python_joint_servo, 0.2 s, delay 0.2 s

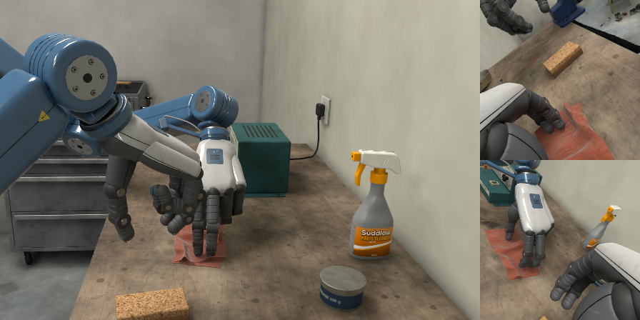R joints 30 36 -18 120 58 -92 8, 650 -198 158, -9 11 -99, 81 59 -1, 51, tips 22 30 176, 34 103 178, 9 102 178, -14 57 93, -30 55 85. L joints 41 21 -37 89 68 -85 -44, 720 50 22, -2 0 -100, -9 100 0, 98, tips 22 -12 177, 33 -127 179, 9 -134 178, -14 -57 89, -30 -56 80. Torso joints 467. Camera 762 -856 469, 3 95 -30, 100 -2 4
right.servo_j([0.521, 0.625, -0.307, 2.090, 1.019, -1.599, 0.144])
right.gripper.move(0.051)
right.move_thumb(0.022, 0.030, 0.176)
right.move_index(0.034, 0.103, 0.178)
right.move_middle(0.009, 0.102, 0.178)
right.move_ring(-0.014, 0.057, 0.093)
right.move_little(-0.030, 0.055, 0.085)
left.servo_j([0.712, 0.370, -0.648, 1.558, 1.189, -1.483, -0.771])
left.gripper.move(0.098)
left.move_thumb(0.022, -0.012, 0.177)
left.move_index(0.033, -0.127, 0.179)
left.move_middle(0.009, -0.134, 0.178)
left.move_ring(-0.014, -0.057, 0.089)
left.move_little(-0.030, -0.056, 0.080)
torso.move(0.467)

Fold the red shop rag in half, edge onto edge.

right.servo_j([0.523, 0.624, -0.307, 2.089, 1.019, -1.599, 0.144])
right.move_index(0.034, 0.102, 0.178)
left.servo_j([0.717, 0.361, -0.657, 1.547, 1.179, -1.484, -0.766])
left.gripper.move(0.093)
left.move_thumb(0.022, -0.013, 0.176)
left.move_index(0.033, -0.123, 0.178)
left.move_middle(0.009, -0.129, 0.178)
left.move_ring(-0.014, -0.058, 0.084)
left.move_little(-0.030, -0.058, 0.076)
